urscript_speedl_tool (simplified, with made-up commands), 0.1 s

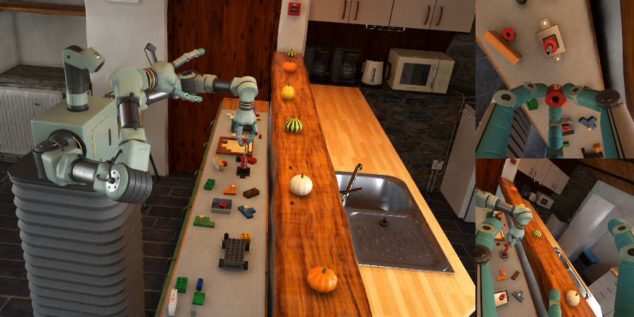R -123 383 1350, 64 7 77, 77 -4 -64, 142, tips 0 -82 147, 71 41 147, -71 41 147. L 72 784 1771, 0 100 -1, 99 1 10, 22, tips 0 19 146, 16 -9 146, -16 -9 146. Base. Camera 960, 3 44 90, 100 -6 0

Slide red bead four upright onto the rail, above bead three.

right: speedl(in_tool([0.000, 0.000, 0.000, 0.00, 0.00, 0.00]), a=5)
right: rq_move(0)
right: set_thumb([0.000, 0.000, 0.000])
right: set_index([0.000, 0.000, 0.000])
right: set_middle([0.000, 0.000, 0.000])
left: speedl(in_tool([0.089, 0.032, 0.042, 0.00, 0.00, 0.07]), a=5)
left: rq_move(243)
left: set_thumb([0.000, 0.000, 0.000])
left: set_index([0.000, 0.000, 0.000])
left: set_middle([0.000, 0.000, 0.000])
set_base([0.000, 0.000, 0.00])
